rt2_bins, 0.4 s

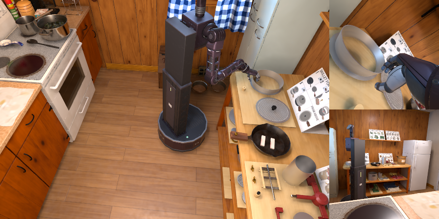R 402 -343 116, 12 -35 -93, 74 -60 32, 36, tips 13 15 104, 18 64 105, 4 64 105, -10 64 102, -23 65 92. Base. Camera -918 -1077 1352, 35 54 -77, 84 -54 0

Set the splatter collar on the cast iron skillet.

0 168 149 121 122 129 149 141 128 128 128 128 128 128 128 128 128 128 128 128 128 128 128 128 128 128
